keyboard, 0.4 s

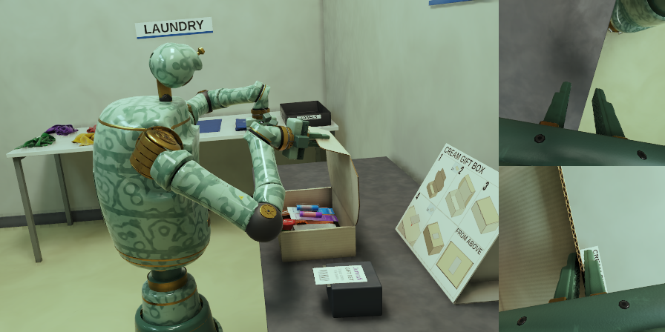R 192 333 1385, 90 20 39, 21 -98 0, 8. L 17 440 1760, 0 100 -1, -100 0 -2, 30. Base. Camera 638, -2 27 96, 100 8 0

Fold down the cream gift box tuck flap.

R> a2 f10 l12
